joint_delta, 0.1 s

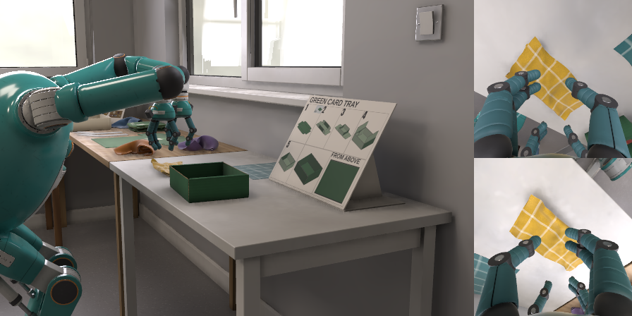R joints 130 51 -76 106 102 -90 -47, 470 -25 93, 2 2 -100, -67 75 0, 37, tips 0 -28 145, 12 27 147, -12 27 146. L joints 141 52 -96 89 -69 81 15, 556 66 92, 0 -1 -100, 66 -75 1, 38, tips 0 28 146, 12 -27 147, -12 -27 147. Torso joints 272. Base. Camera 26 -1835 365, 36 92 -17, 93 -37 -1

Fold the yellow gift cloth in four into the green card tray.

R501484492499486511590501t500500500i500500500m500500500 L489483510488491501430500t500500500i500500500m500500500 B500500500
